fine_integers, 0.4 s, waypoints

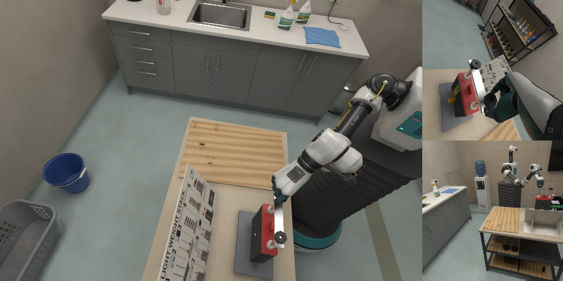R 586 -305 386, -1 -1 -100, 94 -34 0, 19, tips 15 22 124, 15 67 125, 7 45 63, -10 42 56, -22 42 51. Base. Camera 971 -377 1048, -53 -29 -80, -56 83 7
58627,-30492,38644,25724,17988,-146,1894,1508,2218,12434,1490,6719,12540,659,4504,6283,-1008,4206,5628,-2187,4153,5101,0,0,0

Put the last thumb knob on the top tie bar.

58487,-30566,38673,25745,17960,-102,364,1598,3303,12238,1694,5552,12257,661,4424,6338,-1056,4157,5692,-2117,4073,5167,10,-5,1
